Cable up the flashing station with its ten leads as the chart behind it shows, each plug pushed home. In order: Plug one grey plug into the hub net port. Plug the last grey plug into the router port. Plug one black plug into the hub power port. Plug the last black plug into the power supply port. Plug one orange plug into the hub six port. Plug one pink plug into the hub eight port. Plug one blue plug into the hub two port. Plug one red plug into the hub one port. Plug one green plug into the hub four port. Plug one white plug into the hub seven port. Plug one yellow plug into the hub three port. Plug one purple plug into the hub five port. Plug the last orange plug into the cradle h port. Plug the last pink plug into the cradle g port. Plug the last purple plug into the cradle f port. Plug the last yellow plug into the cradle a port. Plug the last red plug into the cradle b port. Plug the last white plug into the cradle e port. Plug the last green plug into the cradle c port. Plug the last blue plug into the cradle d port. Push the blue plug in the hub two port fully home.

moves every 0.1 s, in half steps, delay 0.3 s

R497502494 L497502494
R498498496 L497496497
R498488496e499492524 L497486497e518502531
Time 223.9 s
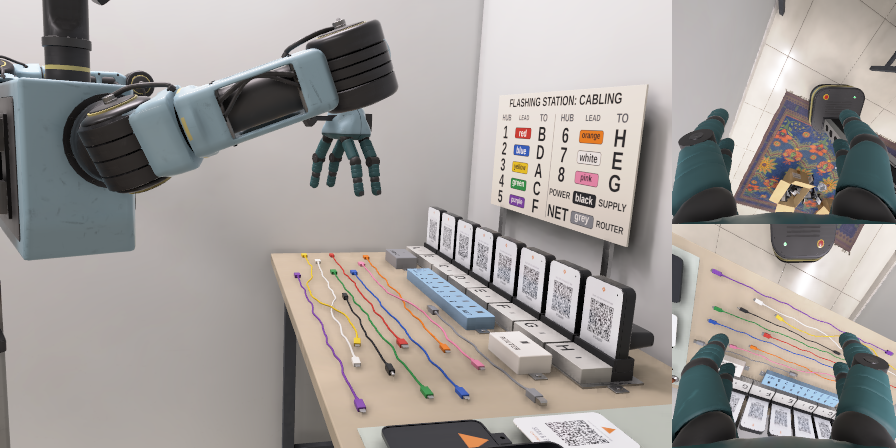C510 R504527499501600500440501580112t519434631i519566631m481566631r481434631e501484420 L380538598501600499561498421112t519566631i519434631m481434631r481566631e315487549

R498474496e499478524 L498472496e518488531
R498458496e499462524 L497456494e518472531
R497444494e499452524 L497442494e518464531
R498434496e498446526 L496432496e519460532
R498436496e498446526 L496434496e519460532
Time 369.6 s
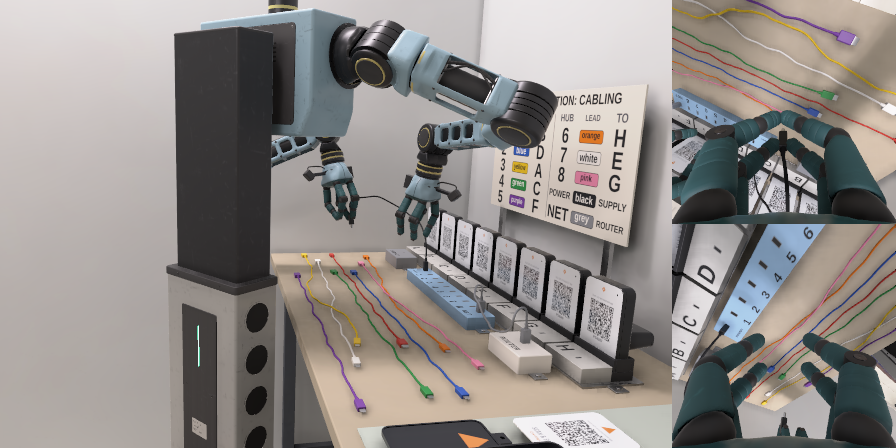C510 R547562581484598512437500422039t519473631i519527631m481527631r481472631e581494504 L506559610523595479451530582000t519504627i519490627m481488631r481510631e421532620

Lt500476484i500535477m500540470r500460469 B499500496
Lt500483489i500526483m500539472r500462471 B499500493
Lt500490494i500517490m500532480r500469479 B498499490
Lt499496498i500508496m500523487r500477487 B498499487
Lt500502501i500499500m500515493r500485493 B497499486
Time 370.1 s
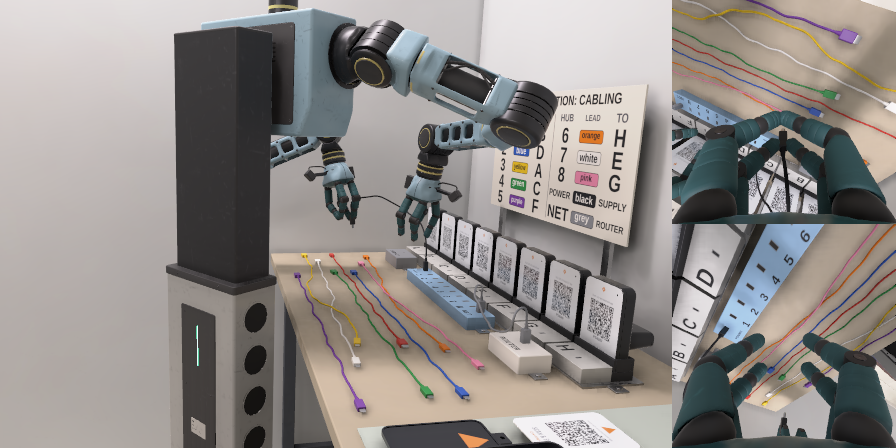C510 R547562580484598513436500423039t519473631i519527631m481527631r481472631e581495502 L507559610523595478452530583000t519501626i519492625m481489631r481509631e422532621

Lt500508504i500490504m500505498r500495498 B497500485
Li500490504 B497500483
Lt500502501i500496502m500509496r500491496 B497500482
Lt500488494i500517492m500525487r500475486 B497499482
Lt500477486i500533480m500538474r500463473 B497499483
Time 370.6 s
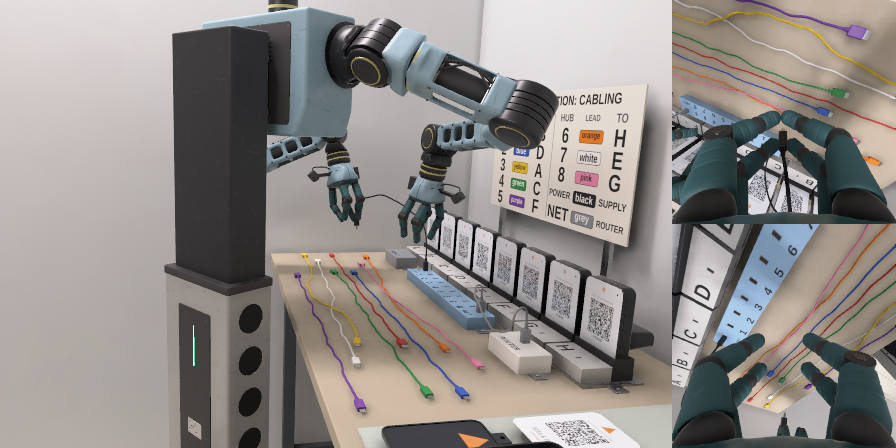C510 R549562574485598513433500426039t519473631i519527631m481527631r481472631e578495496 L509559606522595477456530585003t519506628i519487627m481488631r481510631e425532621

Lt500478486i500533478m500540470r500460469 B497499484
Lt500486492i500522487m500535477r500465476 B497500485
Lt500492496i500513493m500527485r500472484 B498500487
Lt500498499i500504498m500519491r500481490 B498500489
Lt500504502i500495502m500510496r500490496 B498499491
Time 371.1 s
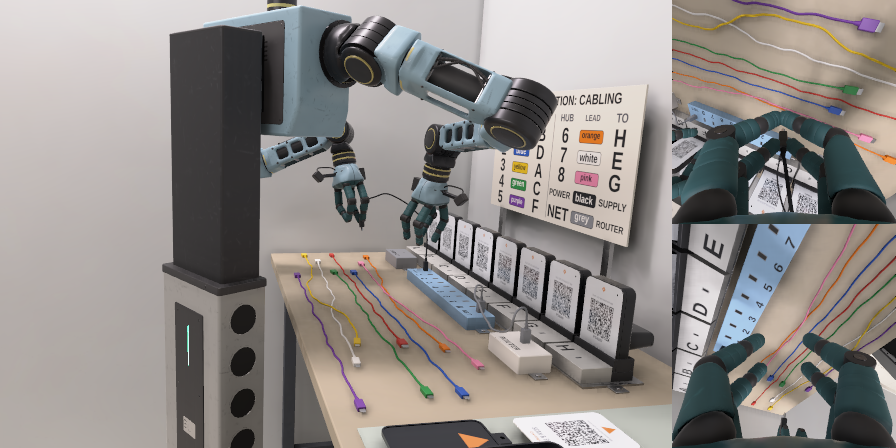C510 R550562567486598514428500430039t519473631i519527631m481527631r481472631e574495487 L512559601520595476462530587000t519501626i519492626m481489631r481509631e429532622

Lt500507503i500491503m500505498r500495498 B499500493
Li500492503r500494498
Lt500495498i500508497m500519491r500481491 B500500498
Lt500482490i500526486m500533480r500467479 B499499497
Lt500476485i500534477m500540470r500460469 B499500494
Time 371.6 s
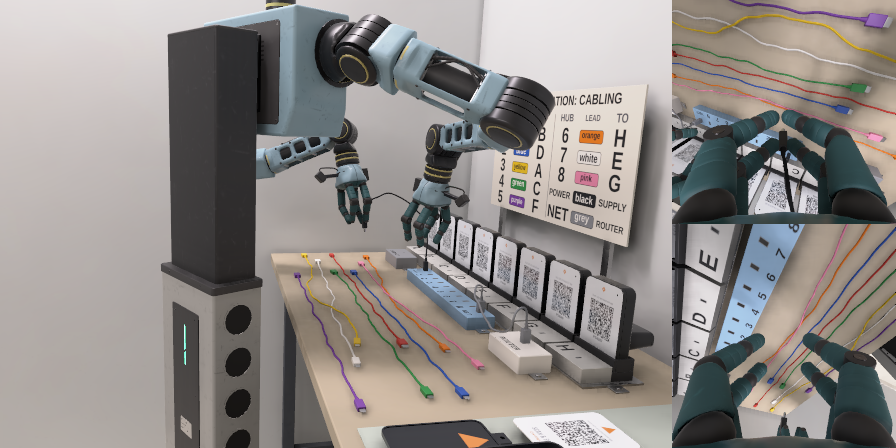C510 R550562564486598515426500433039t519473631i519527631m481527631r481472631e571495482 L514559599519595475465530589004t519506629i519486628m481488631r481511631e431532622

Lt500483489i500525483m500538473r500462472 B498500491
Lt500490494i500517490m500531481r500469480 B498500488
Lt499496497i500508496m500522488r500477487 B498499486
Lt500502501i500498501m500513494r500486494 B497499485
Lt500507503i500490504m500505498r500495498 B497499484
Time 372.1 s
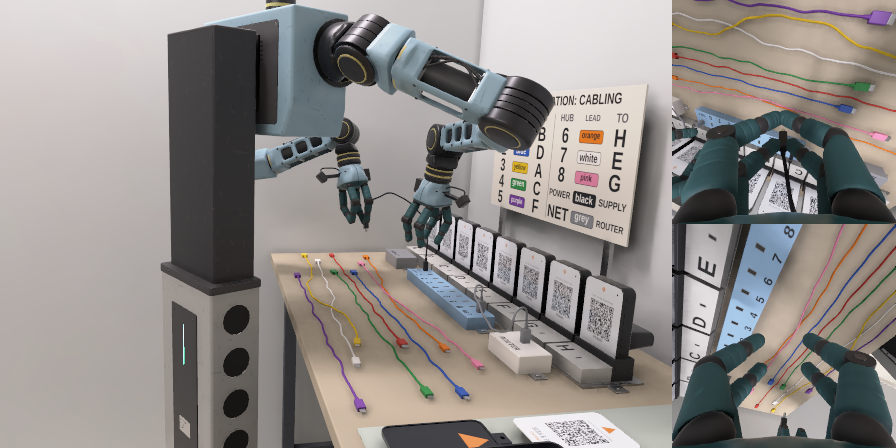C510 R550562562487598515425500434039t519473631i519527631m481527631r481472631e570495480 L515559598519595475466530589000t519501626i519492626m481489631r481509631e433532623

Lt500507503 B497500483
Lt500501501i500498501m500511496r500489495 B497500483
Lt500487494i500519491m500527486r500473485 B497499484
Lt500477486i500534479m500539473r500461472 B498499486
Lt500479486i500531478m500540470r500460469 B498500489
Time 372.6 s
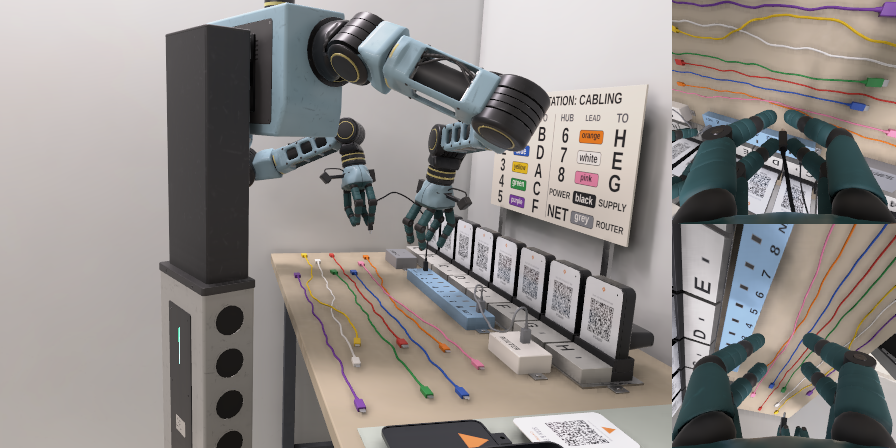C510 R551562555487598516421500439039t519473631i519527631m481527631r481472631e566495473 L517559593517595474472530591008t519508629i519484629m481488631r481511631e436532623

Lt500486491i500521486m500534477r500466476 B498500492
Lt500493496i500513493m500527485r500473484 B499500495
Lt500499499i500503498m500518491r500482490
Lt500505502i500494502m500509496r500491496
Lt500507503i500490503m500505498r500494498
